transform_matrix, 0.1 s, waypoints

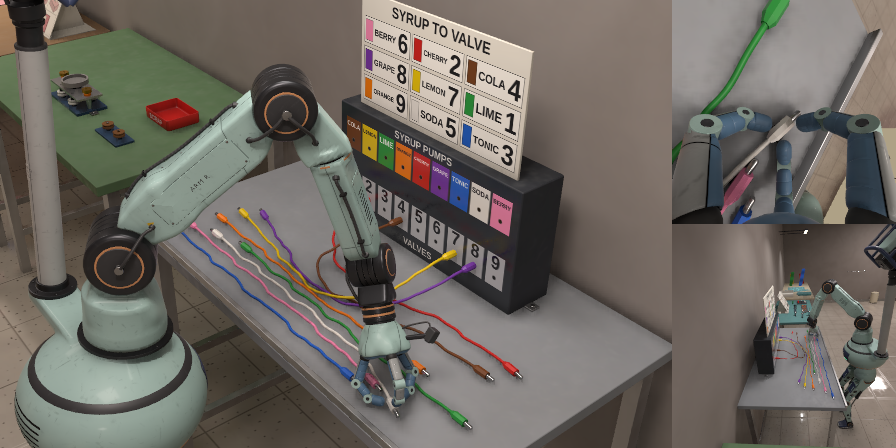R 307 -341 12, -19 -51 -84, -96 -7 26, 30, tips 0 -23 133, 20 12 133, -19 11 133. Base. Camera -477 -1204 1101, 52 68 -52, 79 -61 0
matrix: 0.188 -0.963 -0.192 0.307 -0.860 -0.067 -0.505 -0.341 0.474 0.260 -0.841 0.012; gripper: 0.030; thumb: 0.000 -0.023 0.133; index: 0.020 0.012 0.133; middle: -0.019 0.011 0.133
base: 0.000 0.000 0.000

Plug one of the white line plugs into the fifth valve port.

matrix: 0.196 -0.962 -0.193 0.307 -0.861 -0.074 -0.504 -0.341 0.470 0.264 -0.842 0.007; index: 0.019 0.012 0.133
